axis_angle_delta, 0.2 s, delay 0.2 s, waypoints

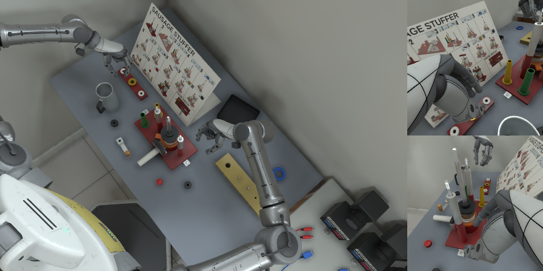R 546 -46 177, -59 10 -80, 24 97 -5, 25, tips 14 22 134, 17 79 135, 7 47 80, -11 43 71. L 554 380 161, -24 -34 -91, -82 57 0, 20, tips 16 -32 134, 26 -69 135, 6 -69 135, -11 -43 72. Base. Camera 236 -211 1340, 27 15 -95, 65 -76 7

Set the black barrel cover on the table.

right position: -0.6 0.2 1.6; rotation: 0.59 0.11 0.80 5.0; gripper: 2.5; thumb: 0.1 0.0 0.0; index: 0.0 0.0 0.0; middle: 0.0 0.0 0.0; ring: 0.0 0.0 -0.1
left position: 0.0 0.0 0.0; rotation: -0.03 0.98 0.18 0.3; gripper: 2.0; thumb: 0.0 0.1 0.0; index: 0.0 0.0 0.0; middle: 0.0 0.0 0.0; ring: 0.1 0.0 0.0
base: 0.0 0.0 0.0
